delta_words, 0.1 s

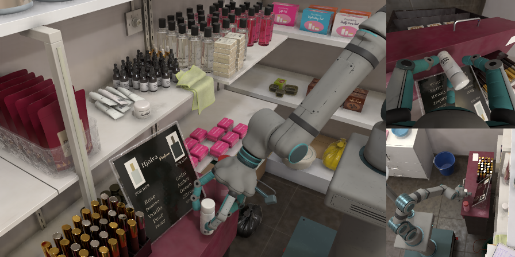R 49 680 604, -49 85 -22, -77 -53 -35, 63, tips 0 -42 179, 36 21 179, -35 20 179. Camera 741, 0 55 83, 100 -1 0

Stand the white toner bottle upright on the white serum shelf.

R right 0 close 10t500505500i496497500m505497500
